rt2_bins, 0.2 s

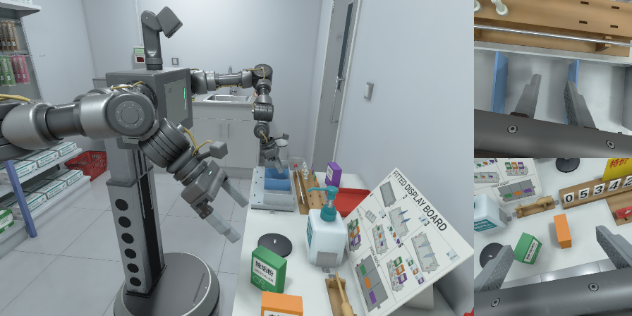R 472 -550 291, 70 0 -72, 0 -100 0, 110. L 560 148 92, 47 -3 -88, -7 -100 0, 32. Base. Camera 544 -998 607, -15 91 -38, 99 17 1

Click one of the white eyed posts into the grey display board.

0 128 128 128 128 128 128 0 155 153 128 128 129 133 180 128 128 128
